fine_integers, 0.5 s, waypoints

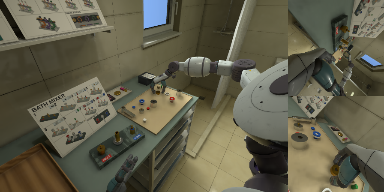R 861 -482 831, 0 0 -100, 85 53 0, 50, tips 22 23 153, 34 93 155, 9 93 154. L 503 179 972, 7 -85 52, -45 44 78, 119, tips 21 14 152, 30 -130 154, 6 -130 154. Base. Camera 236 388 1504, 56 -61 -56, -75 -67 -1
86101,-48187,83098,-15184,-27453,-32,4964,2178,2288,15303,3410,9277,15475,864,9305,15428,50313,17858,97234,10152,-1712,4580,11900,2140,1356,15193,2991,-12961,15359,576,-13013,15448,0,0,0

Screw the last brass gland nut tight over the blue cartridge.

86115,-48281,83021,-15184,-27452,-32,3867,2178,2787,15303,3410,8523,15476,863,8684,15428,50302,17830,97214,10151,-1712,4580,11900,2136,1350,15194,2991,-12959,15360,574,-13010,15448,0,1,2
